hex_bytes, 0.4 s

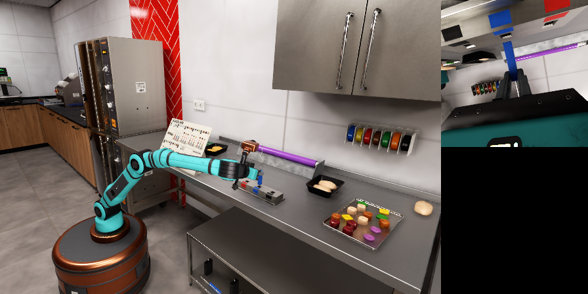R 195 483 1099, 69 34 64, -68 0 73, 15. Base. Camera 602, 0 31 95, 100 -1 0

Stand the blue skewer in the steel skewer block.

803813804800800800FFB800800800
